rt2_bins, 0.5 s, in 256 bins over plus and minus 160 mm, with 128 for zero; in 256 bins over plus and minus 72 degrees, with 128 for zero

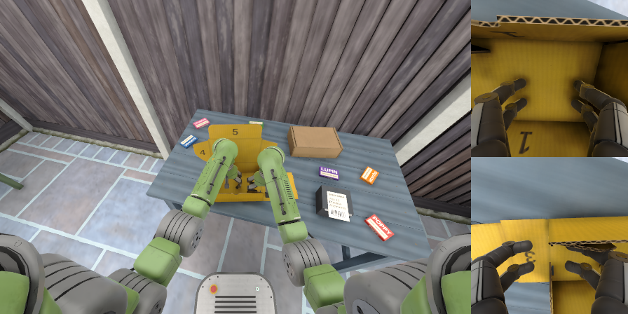R 498 -122 810, 8 0 -100, -1 100 0, 46, tips 18 -31 131, 18 31 131, -18 31 131, -18 -32 131. L 530 37 797, 1 0 -100, -3 100 0, 74, tips 18 45 147, 18 -45 146, -18 -46 147, -18 46 146. Base. Head 0 52. Camera 104 0 1549, 62 0 -79, 0 -100 0

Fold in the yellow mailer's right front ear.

0 123 135 146 128 128 128 160 128 128 128 128 129 128 128 128 128 128 128 128 128 128 128 128 128 128 91 128 128 128 128 127 128 128 128 128 128 128 128 128 128 128 128 128
